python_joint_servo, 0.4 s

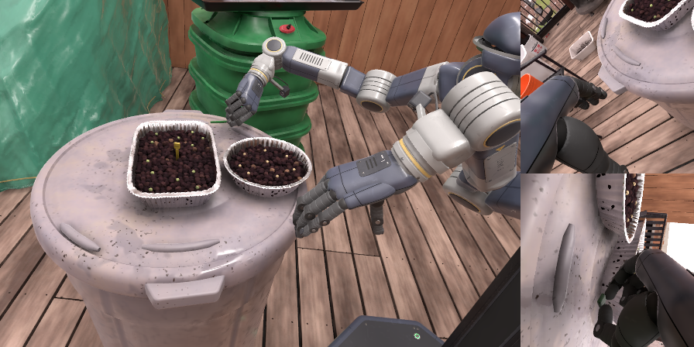R joints 55 64 -54 47 103 -84 -142, 615 -379 857, 72 19 -67, -25 97 0, 1, tips 18 34 106, 19 57 108, 7 44 67, -10 41 60, -21 40 54. L joints -79 64 56 127 -65 -101 -29, 390 85 963, 0 0 -100, -100 0 0, 96, tips 15 12 123, 21 -106 124, 4 -106 125, -13 -107 122, -28 -104 102. Torso joints 489. Camera 529 478 1327, -2 -81 -59, -99 -5 11
right.servo_j([0.969, 1.120, -0.935, 0.813, 1.805, -1.464, -2.478])
right.gripper.move(0.001)
right.move_thumb(0.018, 0.034, 0.106)
right.move_index(0.019, 0.057, 0.108)
right.move_middle(0.007, 0.044, 0.067)
right.move_ring(-0.010, 0.041, 0.060)
right.move_little(-0.021, 0.040, 0.054)
left.servo_j([-1.378, 1.124, 0.969, 2.220, -1.126, -1.758, -0.499])
left.gripper.move(0.096)
left.move_thumb(0.015, 0.012, 0.123)
left.move_index(0.021, -0.106, 0.124)
left.move_middle(0.004, -0.106, 0.125)
left.move_ring(-0.013, -0.107, 0.122)
left.move_little(-0.028, -0.104, 0.102)
torso.move(0.489)

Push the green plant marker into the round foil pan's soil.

right.gripper.move(0.000)
right.move_thumb(0.018, 0.037, 0.105)
right.move_index(0.019, 0.055, 0.107)
